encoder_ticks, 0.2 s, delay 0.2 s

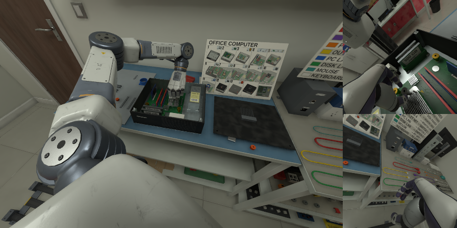R joints 121 78 -104 139 75 -79 63, 423 -269 186, 0 0 -100, 100 0 0, 37, tips 15 20 124, 24 73 125, 6 73 125, -10 40 66, -22 39 60. L joints 104 59 -117 77 126 -105 -137, 467 404 75, 1 -1 -100, 89 46 0, 10, tips 16 -29 124, 15 -65 126, 7 -45 63, -10 -43 56, -22 -42 51. Torso joints 597. Base. Head 45 48. Camera 105 55 507, 47 48 -74, 71 -70 0
3430,2932,867,3630,2898,1154,2765,37,15,20,124,24,73,125,6,73,125,-10,40,66,-22,39,60,3233,2714,717,2925,3482,858,488,10,16,-29,124,15,-65,126,7,-45,63,-10,-43,56,-22,-42,51,597,0,0,2048,2563,2594

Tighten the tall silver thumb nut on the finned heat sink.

3430,2932,867,3630,2897,1154,2765,37,15,20,124,24,73,125,6,73,125,-10,40,65,-21,39,59,3275,2893,712,3032,3565,1155,1009,13,15,-27,124,15,-66,126,6,-43,71,-10,-40,63,-21,-39,58,598,0,0,2048,2561,2594
